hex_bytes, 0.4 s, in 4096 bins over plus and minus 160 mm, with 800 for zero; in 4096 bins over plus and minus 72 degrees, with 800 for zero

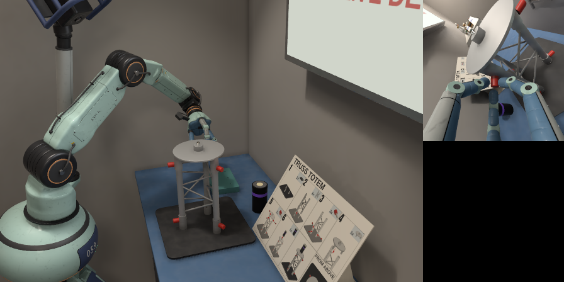R -38 591 1313, 27 41 -87, -18 91 37, 18, tips 0 -17 145, 14 10 146, -14 9 146. Base. Camera 858, -2 40 92, 100 4 0

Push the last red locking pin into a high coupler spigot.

6468BA72F7158157BF8128006AF8079408AB8036CD8AF80E800800800
